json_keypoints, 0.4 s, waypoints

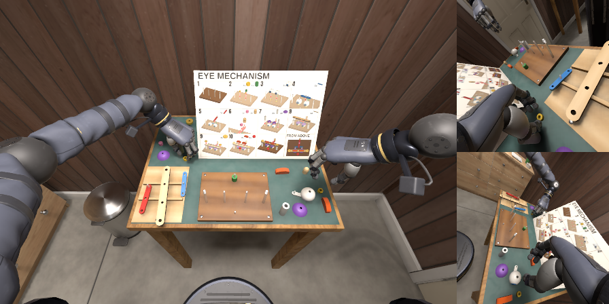R 390 -243 1032, 0 0 -100, 51 86 0, 29, tips 15 25 125, 23 68 126, 6 69 126, -10 41 66, -22 39 59. L 565 157 894, 0 0 -100, 35 94 0, 23, tips 15 -28 124, 23 -66 126, 6 -66 125, -10 -40 66, -22 -39 60. Base. Head 0 52. Camera 125 0 1472, 61 0 -79, 0 -100 0
{"right": {"points": [389.7, -242.9, 1151.7, 377.8, -263.7, 1031.6, 402.5, -221.6, 1031.8], "thumb": [14.8, 24.8, 124.7], "index": [23.3, 68.4, 125.7], "middle": [5.8, 69.1, 125.7], "ring": [-10.3, 40.6, 65.6], "little": [-21.8, 38.9, 59.2]}, "left": {"points": [565.3, 157.3, 1014.1, 572.7, 177.3, 894.0, 557.8, 137.2, 894.1], "thumb": [14.9, -28.0, 124.2], "index": [23.3, -65.9, 125.7], "middle": [6.0, -65.6, 125.3], "ring": [-9.7, -40.0, 65.9], "little": [-21.7, -38.9, 59.7]}, "base": [0.0, 0.0, 0.000], "head": [0.001, 0.909]}

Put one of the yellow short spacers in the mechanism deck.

{"right": {"points": [388.5, -248.0, 1153.5, 376.2, -269.0, 1033.5, 400.6, -226.7, 1033.5], "thumb": [14.8, 24.3, 124.7], "index": [23.1, 68.2, 125.8], "ring": [-10.4, 40.6, 65.6], "little": [-21.6, 39.8, 58.8]}, "left": {"points": [565.8, 157.4, 1013.8, 573.2, 177.6, 893.8, 558.2, 137.2, 893.8], "thumb": [15.0, -28.1, 124.4], "index": [23.3, -66.1, 125.8], "middle": [6.0, -65.8, 125.4], "ring": [-9.7, -40.0, 66.0], "little": [-21.5, -38.9, 59.7]}, "head": [0.000, 0.907]}
